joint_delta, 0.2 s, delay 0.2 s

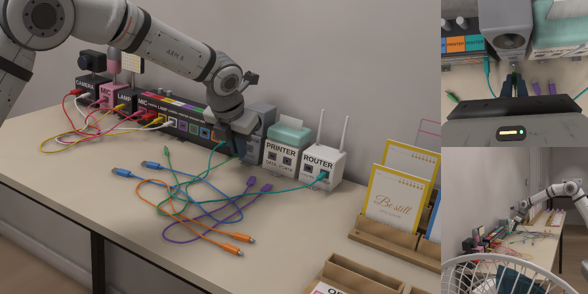R joints 36 27 90 13 37 -26, 617 -359 52, 44 -15 -88, -31 -95 0, 9. Torso joints 271. Camera -368 -555 508, 89 21 -41, 27 -96 8

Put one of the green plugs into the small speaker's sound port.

R499506494500499501491
